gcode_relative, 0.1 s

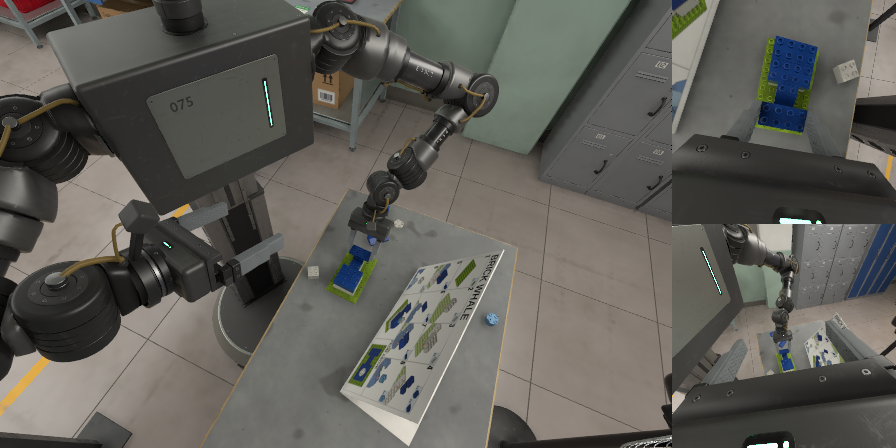R 338 -80 1328, -19 93 -31, 94 26 22, 110. L 278 227 870, 19 -40 -90, -90 -43 0, 63. Base. Camera 620 -146 1715, -45 36 -82, 60 80 3

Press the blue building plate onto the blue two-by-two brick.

T2 G91 G1 X0.1 Y-0.1 Z-1.1 A0.0 B0.0 C0.0 S52.9
